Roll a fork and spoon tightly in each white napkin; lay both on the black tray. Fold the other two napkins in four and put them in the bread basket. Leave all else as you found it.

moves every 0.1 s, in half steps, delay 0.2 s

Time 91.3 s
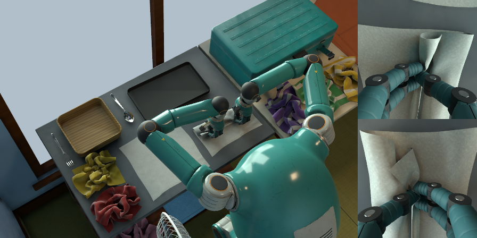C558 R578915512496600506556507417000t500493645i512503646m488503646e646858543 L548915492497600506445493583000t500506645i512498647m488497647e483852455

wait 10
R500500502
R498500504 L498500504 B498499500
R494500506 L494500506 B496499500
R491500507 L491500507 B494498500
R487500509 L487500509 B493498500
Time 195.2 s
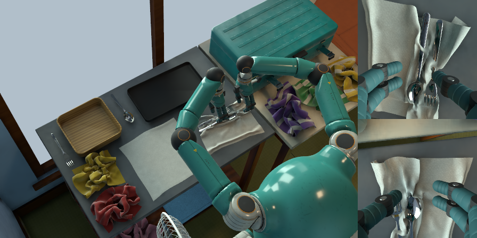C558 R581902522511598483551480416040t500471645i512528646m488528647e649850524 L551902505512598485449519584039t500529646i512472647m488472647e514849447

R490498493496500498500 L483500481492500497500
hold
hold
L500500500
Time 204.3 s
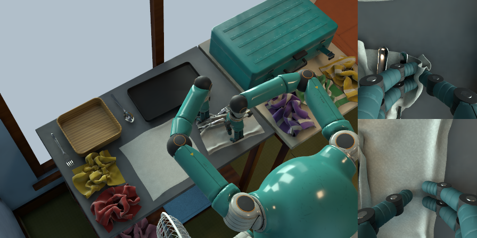C558 R569916492501600498552497415012t500485645i512514646m488514646e636857521 L535916513501600498449502586000t500509646i512494647m488494647e510855444

Lt500493497i500505498m500505498
Lt500482491i500514494m500513494
Lt500473483i500522488m500521488
L498508500t500470482i500524487m500523488
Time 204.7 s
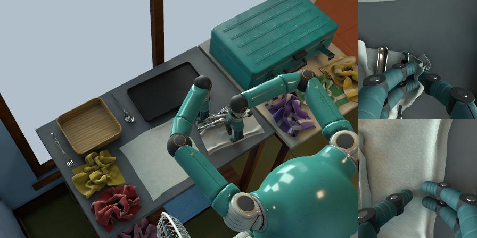C558 R569916492501600498552497415012t500485645i512514646m488514646e636856521 L535916513501600498449502586000t500507647i512494648m488495648e510855444

Lt500471482
Lm500522488
Rt500495502
L498508500
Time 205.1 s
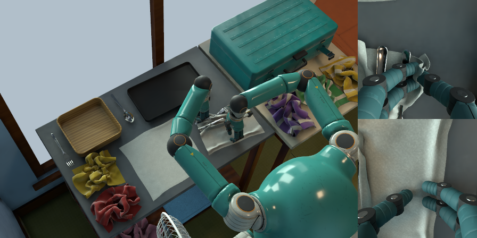C558 R569916492501600498552497415012t500485645i512514646m488514646e636856521 L535916513501600498449503586000t500506646i512495647m488497647e510855444

hold
hold
hold
hold
hold
hold
hold
hold
hold
hold
R500510500
R500512500
hold
R500514500
Rt500494502
R500512500
hold
hold
hold
hold
hold
hold
hold
hold
hold
hold
hold
hold
Rt500493503
hold
hold
hold
hold
Rt500494502
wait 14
Rt500495503
hold
hold
hold
R500514500t500494502
hold
hold
Rt500494502
hold
hold
Rt500494502
hold
R500512500
L498502502
hold
L496500504
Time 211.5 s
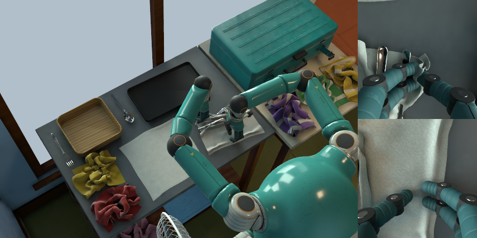C558 R569916492501600498552498415011t500485645i512514646m488514646e636857521 L535916513501600498449503586000t500506646i512495647m488497647e510855444

L494498506
L495494508
L498492506
hold
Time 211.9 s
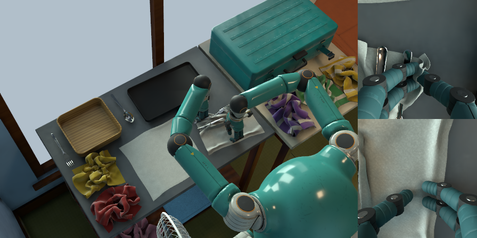C558 R569916492501600498552498415011t500486645i512514646m488514646e636857521 L534916514501600497448503586000t500506646i512495647m488497647e511855444

L498500502
R500514500
Rt500493502
hold
hold
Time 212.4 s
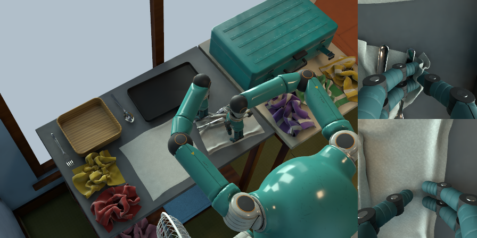C558 R569916492501600498552498415011t500485645i512514646m488514646e636857521 L534915514501600498448503586000t500506646i512495647m488497647e511854444

hold
L500502502
hold
Rt500494503
L498502500
Rm500501500
Rt500493503 L498502502
L496500506
L495500510
L493500510
L493500510
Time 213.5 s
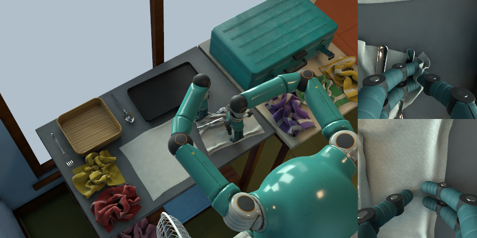C558 R569916492501600498552498415011t500486645i512514646m488514646e636857521 L533915515501600498448503586000t500506646i512495647m488497647e511855445

L493500512
Ri500500501 L493500512
L493500510
Rt500493504 L493498510
